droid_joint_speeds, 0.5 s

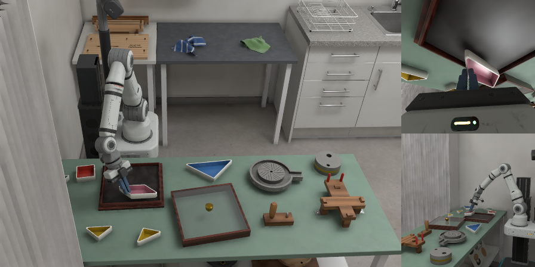R joints 102 19 116 39 38 -87, 42 -509 73, 33 -29 -90, 69 72 2, 4. Torso joints 344. Base. Camera 211 -1860 1419, 8 79 -61, 100 -7 3

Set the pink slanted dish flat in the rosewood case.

[0.00, 0.04, 0.02, 0.05, -0.05, -0.07, 1.00, 0.000, 0.000, 0.000, 0.000]
